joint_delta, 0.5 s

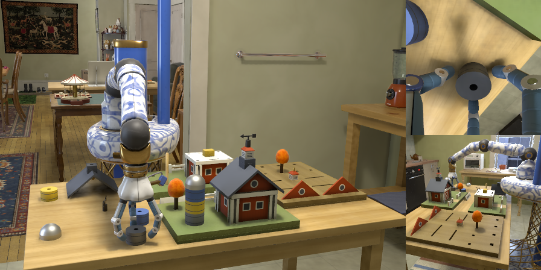R joints -18 73 -7 46 7 61 -7, 675 170 8, 1 0 -100, 94 33 1, 64, tips 0 -40 147, 35 20 147, -34 20 146. Torso joints 581. Base. Camera 1735 367 488, -98 -3 -21, -4 100 2

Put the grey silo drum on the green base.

R500499500502500499500489t500506500i494497500m504497500 B500500500
